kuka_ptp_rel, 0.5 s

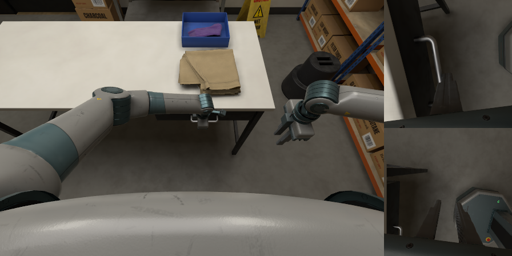R joints 60 67 -91 129 -118 76 -24, 403 -341 913, 0 0 -100, -100 0 0, 30. L joints 54 4 -101 68 48 -64 -11, 572 -50 707, 18 0 -98, -98 0 -18, 0. Torso joints 853. Base. Head 0 63. Camera 117 -3 1558, 45 0 -89, 0 -100 0

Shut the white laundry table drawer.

R: PTP_REL {A1 -0.02, A2 0.05, A3 -0.01, A4 0.06, A5 -0.04, A6 -0.03, A7 0.01}
L: PTP_REL {A1 -0.50, A2 0.12, A3 -0.51, A4 0.66, A5 1.48, A6 0.16, A7 0.27}
SET_base({forward 0.3, left 0.1, turn_left 0.02})
